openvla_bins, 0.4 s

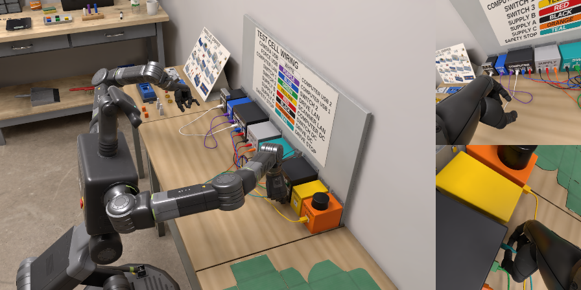R 238 202 1668, 0 45 89, 25 87 -44, 0, tips 18 37 105, 19 56 107, 6 45 63, -10 43 55, -22 42 50. L -139 -163 1808, 20 88 44, -64 46 -62, 11, tips 15 -28 125, 15 -66 126, 6 -43 74, -10 -40 66, -21 -39 59. Base. Camera 1183, 0 -81 -59

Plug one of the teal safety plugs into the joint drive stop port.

132 127 129 127 127 128 0 128 128 128 128 128 128 128 128 128 128 128 128 128 128 128 128 128 128 128 128 128 31 128 128 128 128 128 128 128 128 128 128 128 128 128 128 128 128 128 128
